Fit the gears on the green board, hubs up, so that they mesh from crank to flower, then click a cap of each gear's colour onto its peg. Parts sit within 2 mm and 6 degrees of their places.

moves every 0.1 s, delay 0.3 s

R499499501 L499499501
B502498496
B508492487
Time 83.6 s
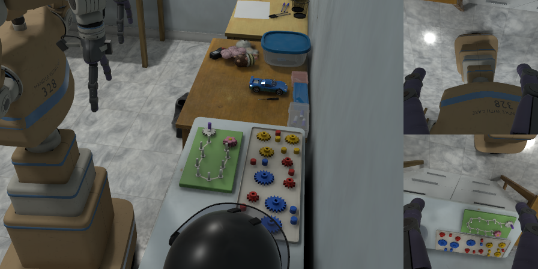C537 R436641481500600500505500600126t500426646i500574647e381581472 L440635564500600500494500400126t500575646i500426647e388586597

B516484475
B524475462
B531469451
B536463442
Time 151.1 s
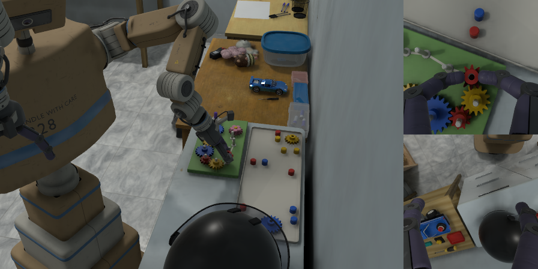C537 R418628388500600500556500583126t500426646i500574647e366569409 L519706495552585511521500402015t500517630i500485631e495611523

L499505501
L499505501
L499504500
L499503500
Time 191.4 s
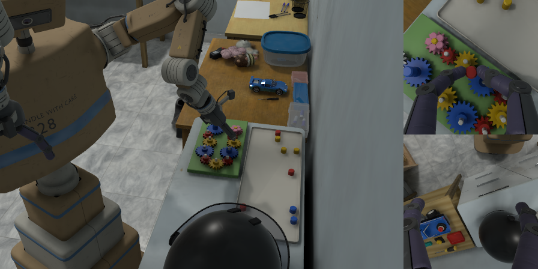C537 R417628388500600500556500583126t500426646i500574647e366569409 L515699516546585527553499415013t500516645i500487646e493601531

L489501509
hold
L498499501500499500500
hold
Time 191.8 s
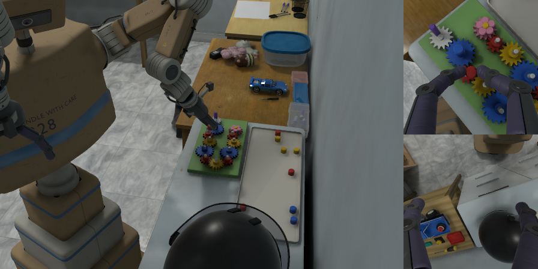C537 R418628388500600500557500583126t500426646i500574647e367569410 L504700527540585535566499424013t500516645i500487646e491599529

L499499501500500500500
hold
L498500501
L498502500
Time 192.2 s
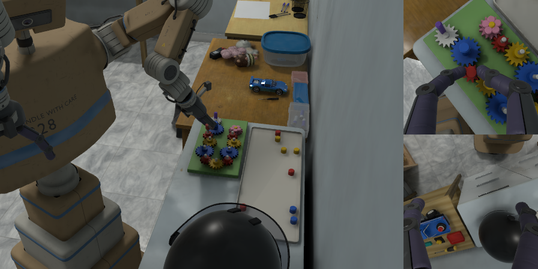C537 R418628388500600500556500583126t500426646i500574647e367569410 L503701527540585535566500425013t500516645i500487646e491599529

L498503500
L499504500
L499505501
L499505501
L499504501
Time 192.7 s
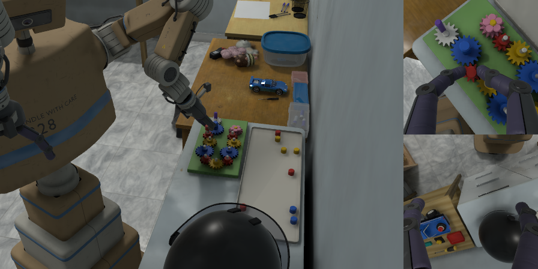C537 R418628388500600500556500583126t500426646i500574647e366569410 L503702527540585535566500425013t500516645i500487646e491600528

L499503500
L498502500
hold
hold
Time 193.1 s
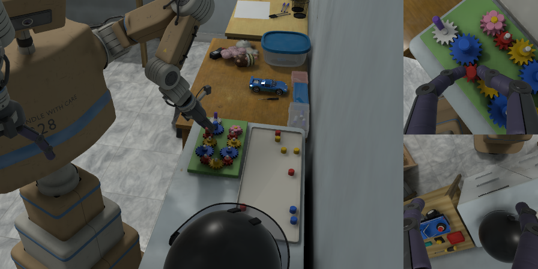C537 R418628388500600500556500583126t500426646i500574647e366569410 L503704527540585535566500425013t500516645i500487646e493602527

L499499501t500492497i500510496
Lt500497499i500504499
Lt500501500i500499500
L499498500t500503500i500497500
L499497500t500504500i500496500
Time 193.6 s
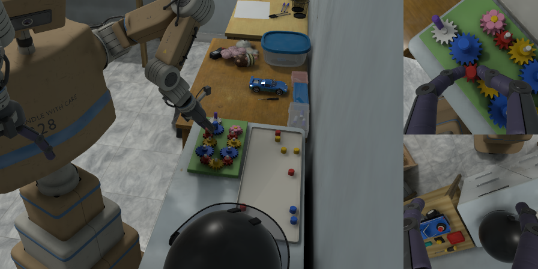C537 R418628388500600500556500583126t500426646i500574647e366569410 L503704527540585535566500425013t500516645i500486646e493602527

L499496500t500506500i500493500
L500492500t500504500
L504488499500501500500
L516487496500503500500
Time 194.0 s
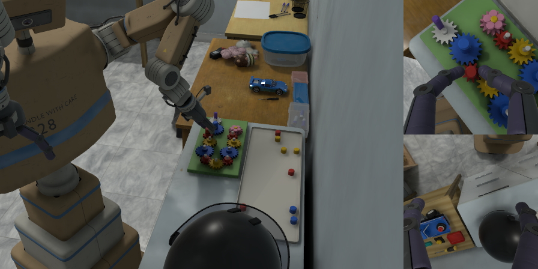C537 R418628388500600500556500583126t500426646i500574647e367569410 L503704527540585535566500425022t500521645i500482646e492602527

L529488493500506500500
L542492489500509500500
L552496485500511500500e506505512
L558498483500512499500t500500501e510513512
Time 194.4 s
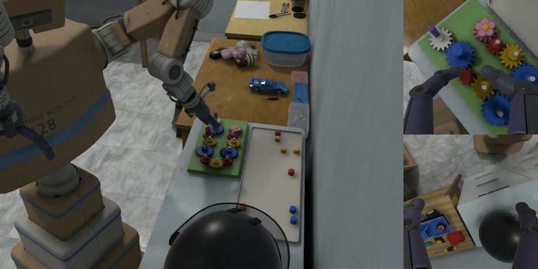C537 R417628388500600500556500583126t500426646i500574647e366569410 L510699525541585533563500422028t500523645i500478646e492599533

L559499483500512499500e513520511
L559504483499512499500e516529511
L558509484499512499500e516534507
L556516485499512499500e515539502
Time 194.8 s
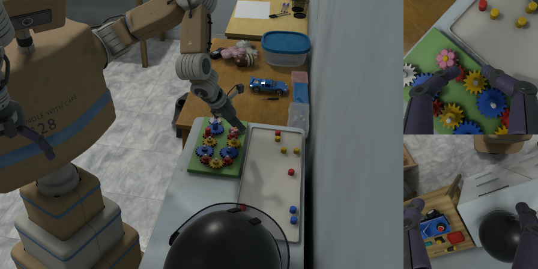C537 R418628388500600500556500583126t500426646i500574647e366569409 L533699518545585527550501413029t500523646i500478646e496604538

L551520486500511499500e512540496
L535517490500508498500e508533496
L521511493499506498500e505522497
L509505496e502511499
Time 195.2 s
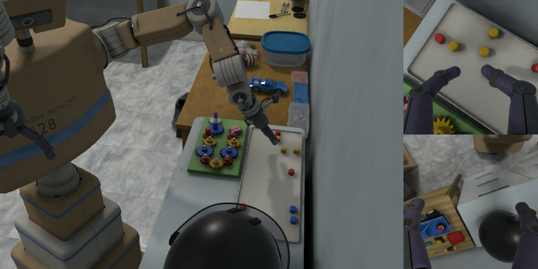C537 R418628388500600500556500583126t500426646i500574647e366569409 L557705511548586519535501406028t500523646i500478646e502618539

Le501505498
hold
hold
L499499500
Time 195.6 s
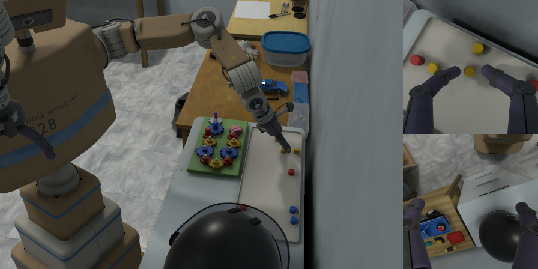C537 R418628388500600500556500583126t500426646i500574647e366569409 L563708510550585516531500405028t500523646i500478646e503623539

hold
L498501501t500494500i500504501
L498506502
L498508502501500500500t500494500i500505500e502512497
L499506501t500494500i500506500e501511499
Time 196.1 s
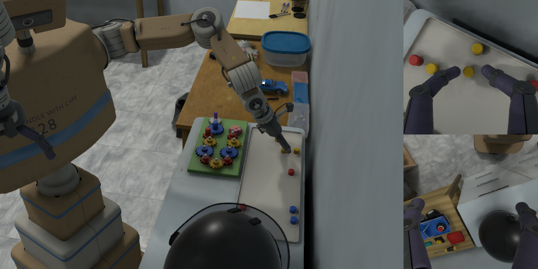C537 R418628388500600500556500583126t500426646i500574647e366569410 L563709510550585516530500405026t500521646i500478646e503624539

L498503501t500494500i500506500e501508499
Lt500499499i500502499
Lt500496498i500507497
L499499500t500492496i500512495
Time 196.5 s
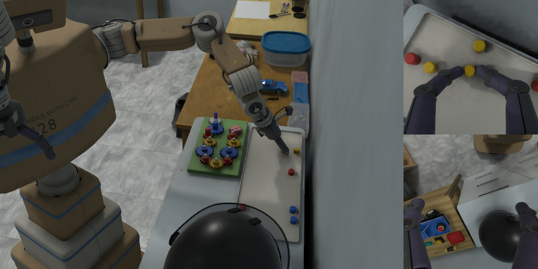C537 R418628388500600500556500583126t500426646i500574647e366569410 L563712510550585516530500405015t500515647i500483647e504627539

Lt500489496i500515494
Lt500490496
L495495501500499500500
L487489502500497500500
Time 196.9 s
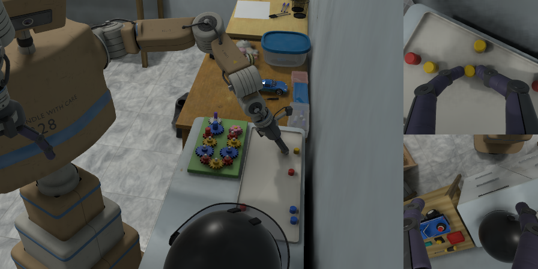C537 R418628388500600500556500583126t500426646i500574647e366569410 L563712510550585517530501405013t500514646i500484646e504627539

L474481503500494499500
L458474504500490499500e495476499
L446472505500487500500e491466492
L438475507500485501500e486459484
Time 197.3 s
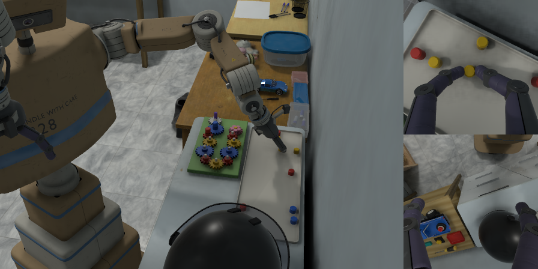C537 R418628388500600500556500583126t500426646i500574647e366569410 L558708511550585518534500406013t500514646i500484646e504625541

L434482508500484501500e482460476
L434490509501483501500e479465470
L437497510501483501500e478473467
L439502509501484501500e481483468
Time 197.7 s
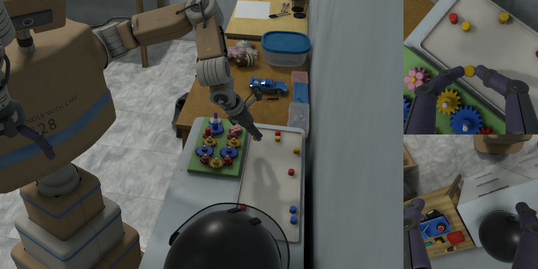C537 R418628388500600500557500583126t500426646i500574647e366569409 L533699513546585526552499414013t500514646i500484646e498609536

L450504508501487501500e485490473
L465504506501491501500e489494480
L480502503500495501500
L491500501500497501500
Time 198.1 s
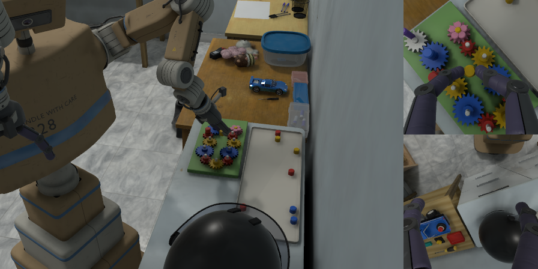C537 R417628388500600500556500583126t500426646i500574647e367569410 L509700517540584536568499427013t500514646i500484646e491600524

hold
hold
L499500501
L499501501
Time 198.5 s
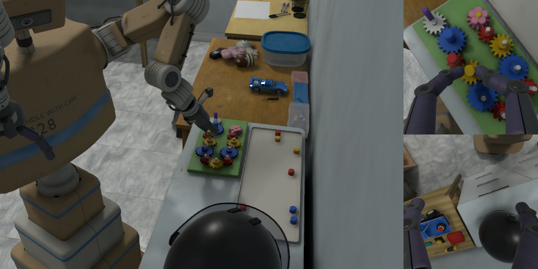C537 R418628388500600500556500583126t500426646i500574647e366569409 L505700517537585538572500430013t500514646i500484646e489599522

L500501501
L500503500
L499504500
L499505501
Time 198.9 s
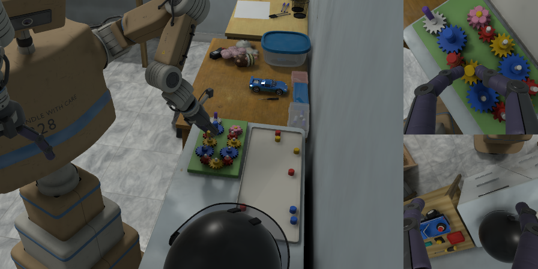C537 R417628388500600500556500583126t500426646i500574647e366569409 L505701517537585538572500431013t500514646i500484646e489600522

L499505501
L499505501
L499504500
hold
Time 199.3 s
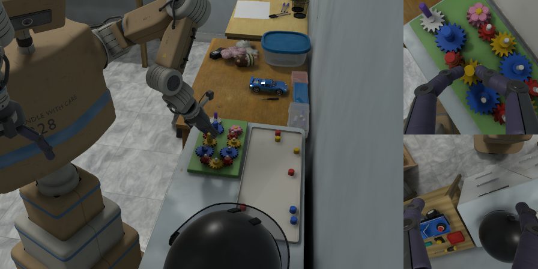C537 R417628388500600500556500583126t500426646i500574647e366569409 L505703517537585538572500431013t500514646i500484646e490602521

hold
hold
L499500501t500493497i500511496
L499499501t500498499i500504499
L499498501t500501500i500499500
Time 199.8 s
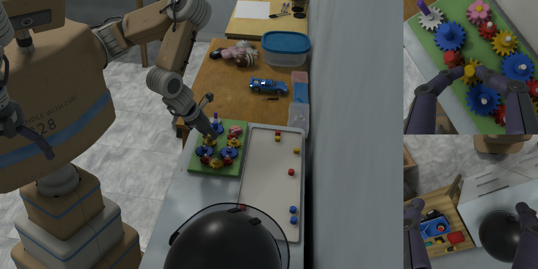C537 R417628388500600500556500583126t500426646i500574647e366569409 L505704517537585538572500431012t500514646i500484646e490603520

Lt500503500i500497500
L499497501t500505500i500495500
L499495500t500508500i500493500
L500491499500501500500t500506500i500496500
L503487497500503500500
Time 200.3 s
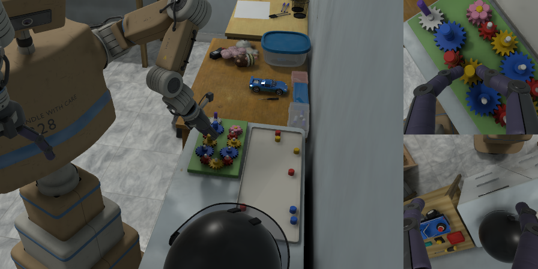C537 R418628388500600500556500583126t500426646i500574647e366569409 L505704517537585538572500430018t500516646i500482646e490602520

L509485488500508500500
L517485477500513500500
L526491466500519500500
L532496458500525500500e497501492
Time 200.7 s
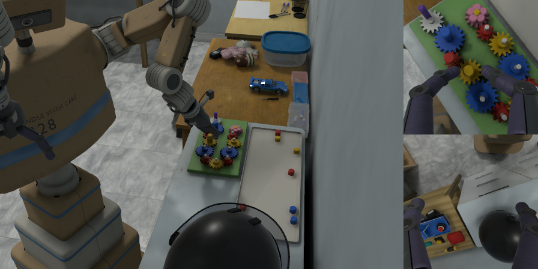C537 R417628388500600500556500583126t500426646i500574647e366569409 L505701517538585538571500429029t500523646i500477646e489600522

L535498454500527500500e501506493
L536498452499528499500e508513499
L537499452499529499500e515521504
L538500453499529499500e517526506
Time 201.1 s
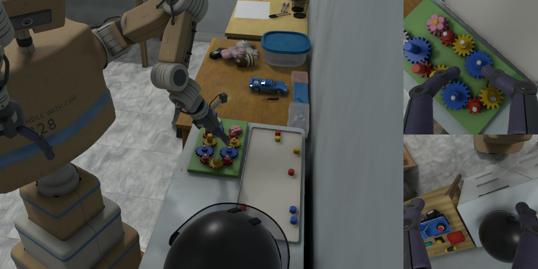C537 R418628388500600500556500583126t500426646i500574647e366569409 L516698503545585527550501413029t500523646i500478646e488599520

L538502453499528500500e518531507
L538506453499528500500e517537505
L538511454499528499500e512536498
L538516455499528499500e506535490
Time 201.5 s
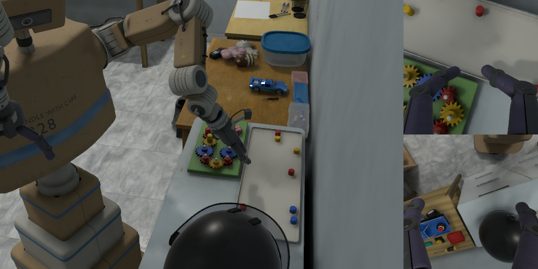C537 R418628388500600500556500583126t500426646i500574647e366569409 L534698479552585504507501400029t500523646i500478646e494609521

L536518455499527499500e501538483
L532518460498524499500e495536476
L523513471498518499500
L514506482499512499500
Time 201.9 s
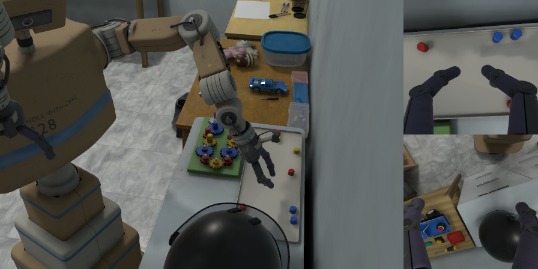C537 R418628388500600500556500583126t500426646i500574647e366569409 L550703459549586484468501405029t500523646i500478646e497624516

L506503491499506499500
hold
hold
hold
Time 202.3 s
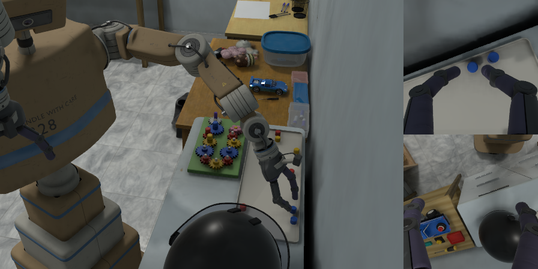C537 R418628388500600500556500583126t500426646i500574647e366569410 L559708448544585473447500415029t500523646i500478646e493632508

hold
hold
L498499503
hold
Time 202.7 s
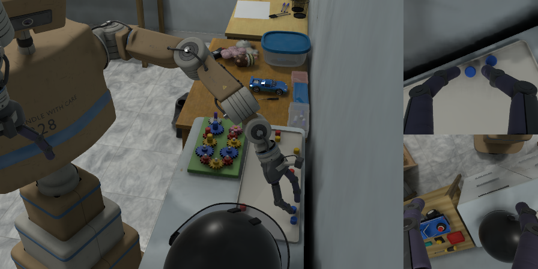C537 R418628388500600500556500583126t500426646i500574647e366569410 L559709447545585472447500415029t500523646i500478646e493632509

L498498502
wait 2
L498503501500499500500t500495500i500504500
L498508501500498500500
L498508501500498499500t500495500i500504500
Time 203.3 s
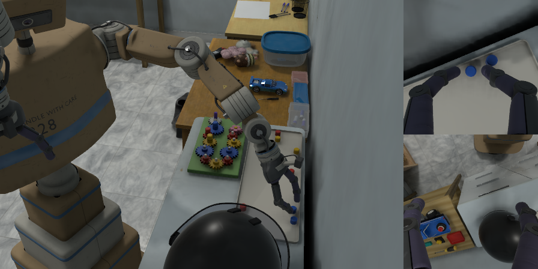C537 R418628388500600500556500583126t500426646i500574647e366569410 L559709448545585472447500415029t500523646i500478646e494632509

L499503502500498499500t500495500i500504500
L498500502t500495500i500504500
L498499502t500495500i500504500
Lt500499500i500501500
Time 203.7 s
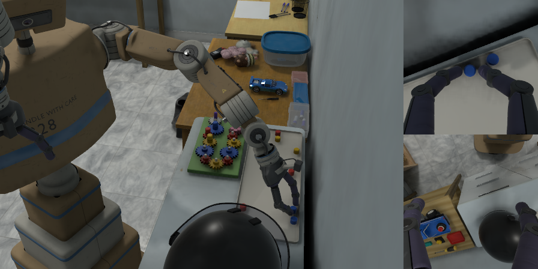C537 R418628388500600500556500583126t500426646i500574647e366569410 L559712447546585473449500414020t500518646i500481646e493635508

Lt500496498i500507497
Lt500493496i500512495
L497497502t500491496i500514494
L493492507500498500500
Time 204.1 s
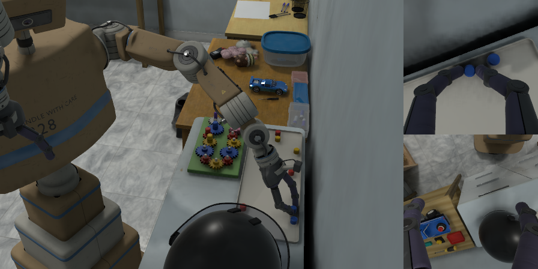C537 R417628388500600500556500583126t500426646i500574647e366569410 L559712448546585473449500414015t500515646i500483647e493635508

L487485514500495500500
L476476525500490500500
L466471533500485500500
L459471540500482500500
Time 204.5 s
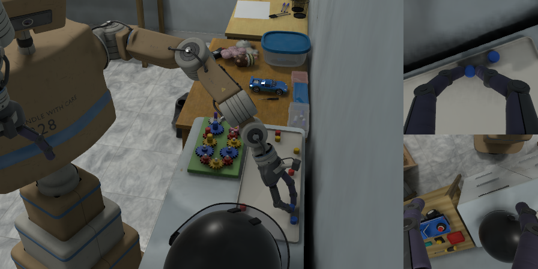C537 R418628387500600500556500583126t500426646i500574647e366569410 L557710449546585474451500413013t500514645i500485646e494633509

L456477544500481501500
L454485546500480501500e500481515
L454493545501479501500e493476502
L454497545501479500500e486469493
